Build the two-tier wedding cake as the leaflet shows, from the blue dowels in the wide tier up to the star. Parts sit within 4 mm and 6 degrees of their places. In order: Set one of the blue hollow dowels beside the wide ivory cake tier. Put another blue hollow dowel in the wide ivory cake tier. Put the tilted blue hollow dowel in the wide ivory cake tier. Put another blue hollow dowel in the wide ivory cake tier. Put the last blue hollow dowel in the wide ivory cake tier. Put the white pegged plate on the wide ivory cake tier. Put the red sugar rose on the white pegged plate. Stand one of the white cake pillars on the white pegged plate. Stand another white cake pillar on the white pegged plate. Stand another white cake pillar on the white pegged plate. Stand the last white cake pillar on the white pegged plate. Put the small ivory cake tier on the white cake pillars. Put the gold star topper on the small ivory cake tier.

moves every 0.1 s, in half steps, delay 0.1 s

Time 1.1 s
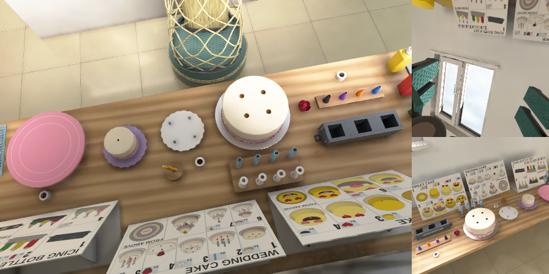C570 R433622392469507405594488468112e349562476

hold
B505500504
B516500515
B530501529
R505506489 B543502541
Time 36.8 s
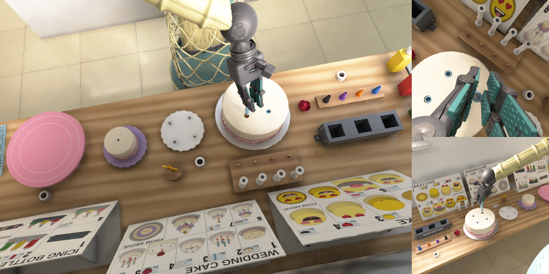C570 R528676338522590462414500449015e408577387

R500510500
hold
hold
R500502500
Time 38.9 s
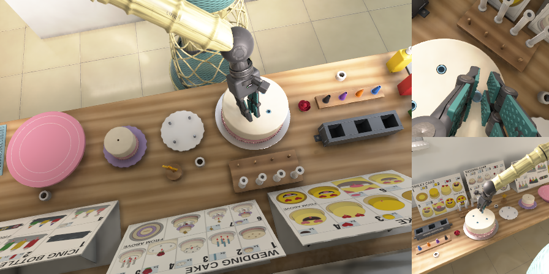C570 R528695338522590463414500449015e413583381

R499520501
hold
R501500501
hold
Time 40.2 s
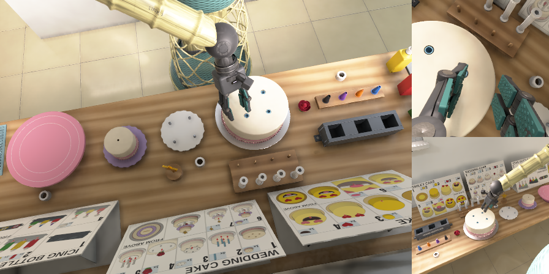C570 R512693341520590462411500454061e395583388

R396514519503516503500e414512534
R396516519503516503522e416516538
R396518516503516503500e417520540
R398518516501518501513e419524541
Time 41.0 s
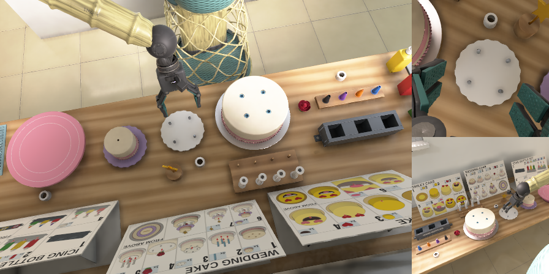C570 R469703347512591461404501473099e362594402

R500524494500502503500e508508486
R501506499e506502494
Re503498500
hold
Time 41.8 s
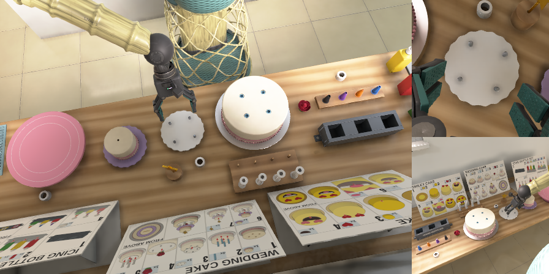C570 R468707346510592461404500474099e363595401

hold
hold
hold
R503516489
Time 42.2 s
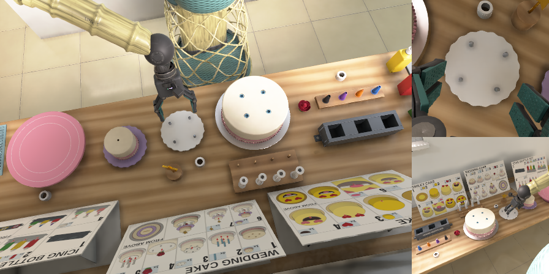C570 R469707346510592461404500474099e363595400

R505534477500500500497
R504542476
R501538482500500500496
R501534493
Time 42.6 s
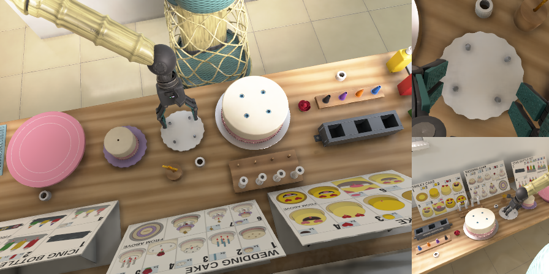C570 R469715342510592461404500474094e366597396

R501528496
R501516499
R500504500
hold
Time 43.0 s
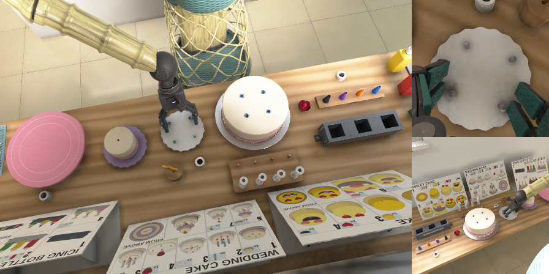C570 R470720341511592461404500474093e368599393

R500500500500500500460
R500500500500500500460
R501500501500500500460
R501500501500500500490
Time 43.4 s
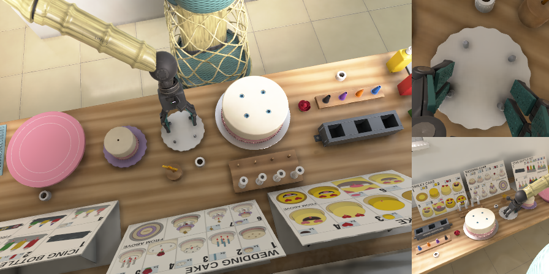C570 R470720341511592461404500474082e368599393

R500500500500500500490
R500500500500500500490
hold
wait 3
R504474501e494492509
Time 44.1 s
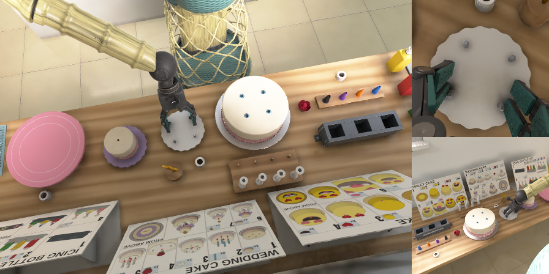C570 R470720341511592462404500474082e368599393

R509446503499500501500e493478519
R524426509499502501500e509462520
R541418518
R553418520500504500500
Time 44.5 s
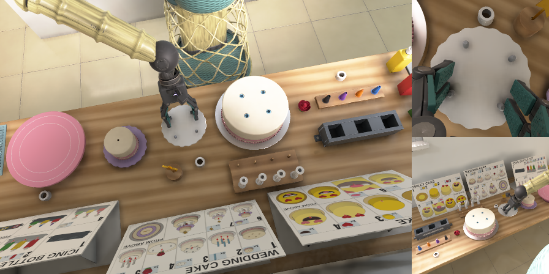C570 R474705343510591461403500474082e369592397

R561424523500504500500
R571436524500504500500e557452496
R581448523500504500500e568458488
R588462521e580460483
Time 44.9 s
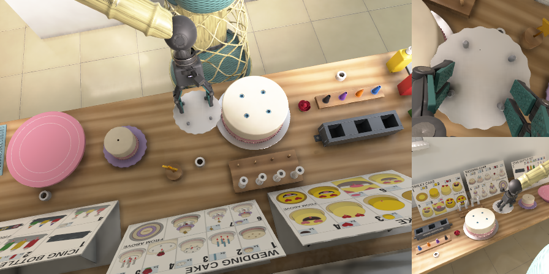C570 R490691348509591460402500478082e382580397

R592474520500502500500e589466480
R596484518499504499500e596472476
R596490518499504499500e599476476
R598496517e600482477
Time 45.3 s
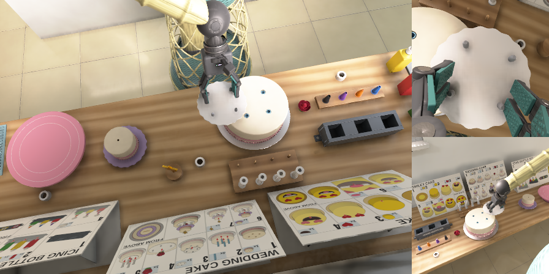C570 R511687352507591460402499481082e404573392

R595504517501502499500e599490478
R589512514e594496480
R579516513499502499500e586500483
R552524509499502499500e561508483
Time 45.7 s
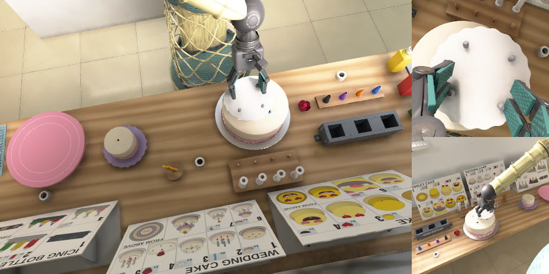C570 R529688356506592461402499482082e420572388

R524528504e532512487
R504520501
hold
hold
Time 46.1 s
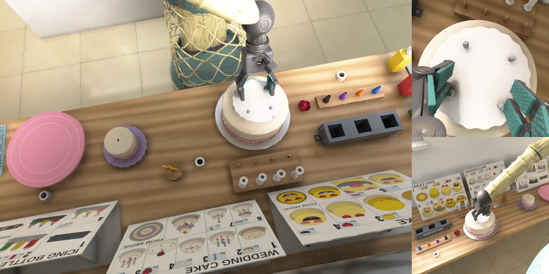C570 R534693356507591460401500483082e430574386

hold
R500502500
R500506500
R500508500501500501500
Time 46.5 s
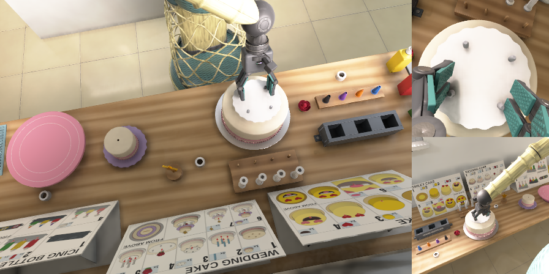C570 R534694356507591460401500483082e430574385

R500510500
R500510500
R499510501
R499510501
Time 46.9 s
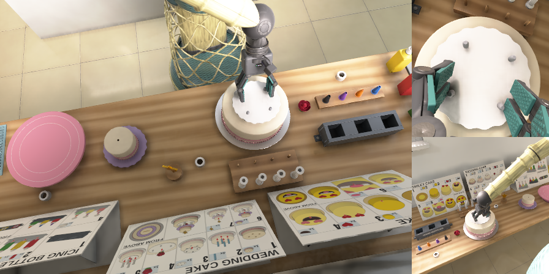C570 R534696356506592461401499483082e431574385

R500510500
R500512500500502500514
R500510500
hold
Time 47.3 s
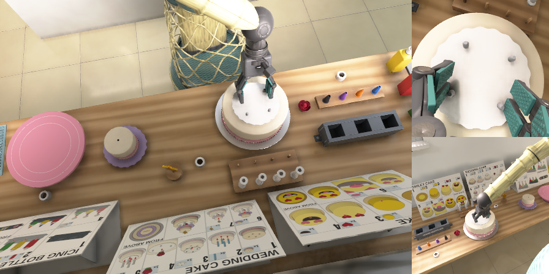C570 R534699356506592461401500484094e432575384

hold
hold
hold
R503470503500496500500e485492507
R509446506501492501497e478484515
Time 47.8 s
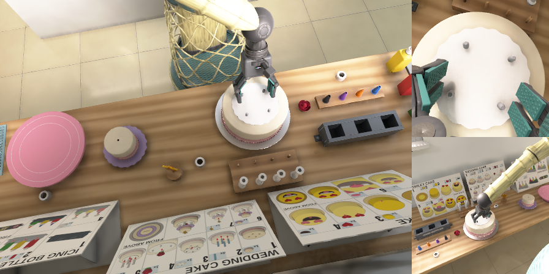C570 R534698356506592461401499483096e432575384

R527456504501482501500e492494506
R545480499501472501494e506510491
R548494496503466500500e503520483
R540498499504464501497e497524480
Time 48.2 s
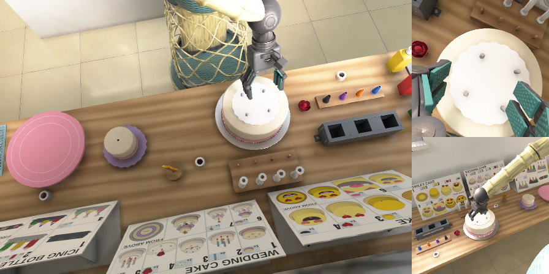C570 R542690357513592464407499464090e430576384

R537498499504462501500e497528480
R542498499503462500497e500528480
R544502501503462500500e505530477
R544500501501462501497e508532477
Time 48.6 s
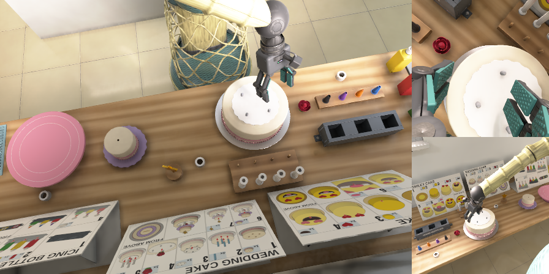C570 R551690357521593472421499438083e431582379

R544504501503464503500e508536474
R542506499504464501497
R541508498503462500500
R538510501501462501496
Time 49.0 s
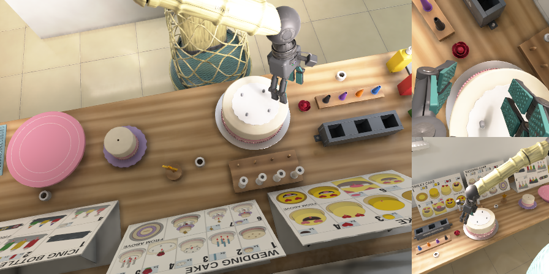C570 R559691357526594479439500421077e433588375

R541514501501462501500e519542474
R544518501501464501500e524548473
R541526501501464504497e528550474
R538528501501462504494
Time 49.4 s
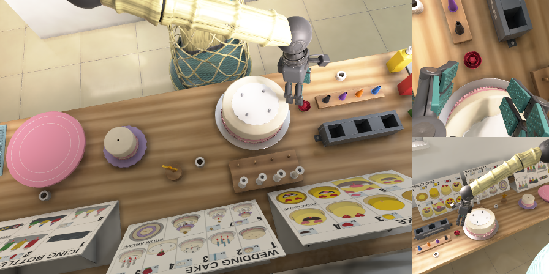C570 R568694357529595489464500407071e437597369

R537528499501462501500
R533532501501464501497
R528532502500464503500e524550481
R524532501500468503500
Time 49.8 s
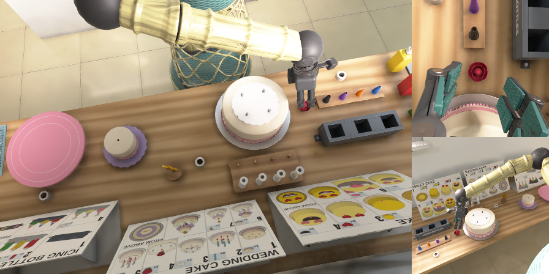C570 R576701357528596498493500400064e444607365

R520538500500482500500
R516538501
R510524501
hold
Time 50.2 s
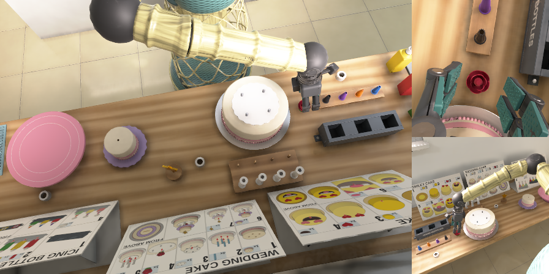C570 R580709357528596501505500400064e449616362

hold
hold
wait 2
R499500501
hold
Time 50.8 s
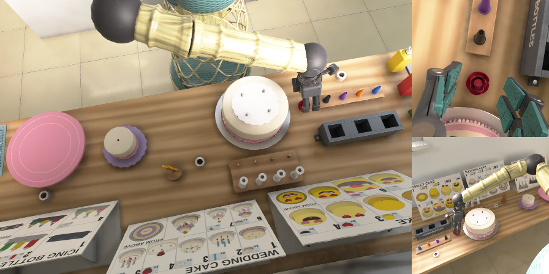C570 R580709357528596501504500400064e449616362

hold
R500500500
hold
R500502500
R510516501e510514496
R517530503499500501496e520522494
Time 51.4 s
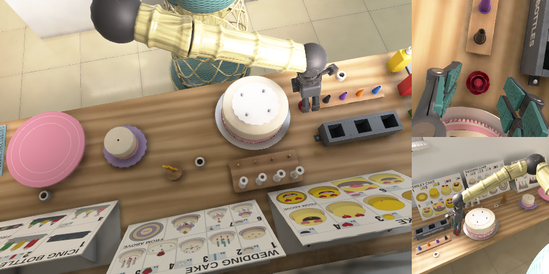C570 R580709357528596501504500400064e449616362

R517538503e524522495
R513538501500500500496e520518497
R507534501e514516497
R504528501
